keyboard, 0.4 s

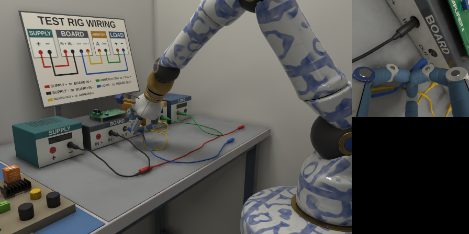R -131 277 909, -42 82 38, 28 -29 92, 1, tips 0 -8 133, 6 4 129, -8 7 133. Base. Camera 323, 0 25 97, 100 0 0

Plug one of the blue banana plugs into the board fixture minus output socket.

> a3 f6 w7 x1
